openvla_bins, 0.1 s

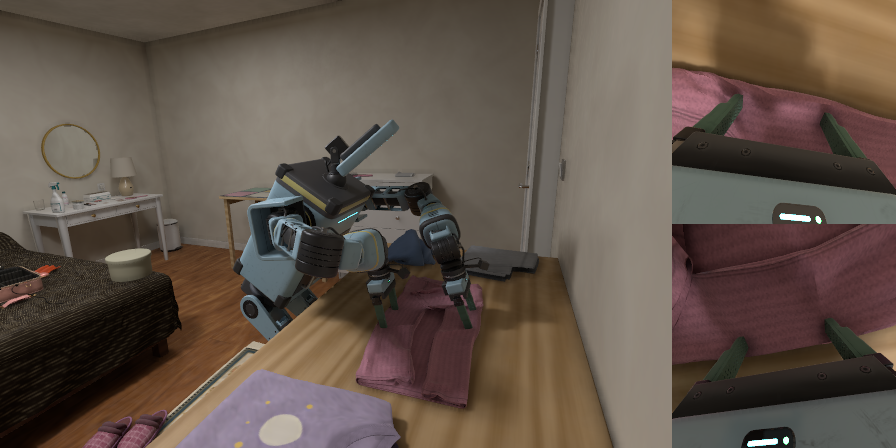R 160 273 1120, 24 96 15, -42 24 -88, 108. L 394 268 1094, 36 93 7, -42 23 -88, 109. Base. Camera 1333, -4 -97 -24

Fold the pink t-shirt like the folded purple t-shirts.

127 128 128 128 128 128 250 128 128 128 128 128 128 252 128 128 128
